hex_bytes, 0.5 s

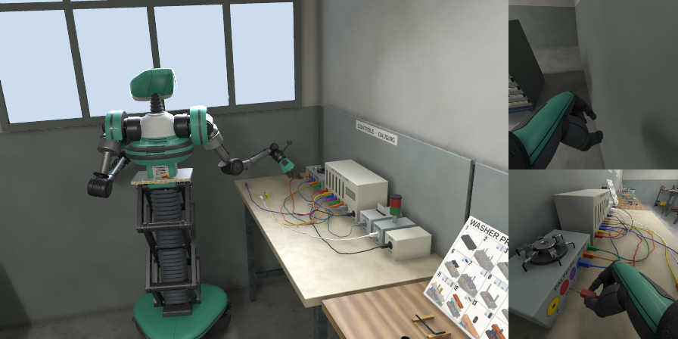R 225 793 2349, 57 81 13, 22 0 -98, 2, tips 16 34 124, 16 58 126, 7 45 64, -10 42 57, -21 41 52. L -874 750 2328, -18 81 56, 95 -2 33, 13, tips 15 -27 125, 15 -66 125, 6 -43 74, -10 -40 66, -22 -39 60. Base. Camera 850, -1 30 95, 100 5 0

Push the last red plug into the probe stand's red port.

82A80781184C800796FFF8008008008008008008008008007F680D7FA800800800800800800800800800DE0800800800800800800800800800800800800800800800800800800
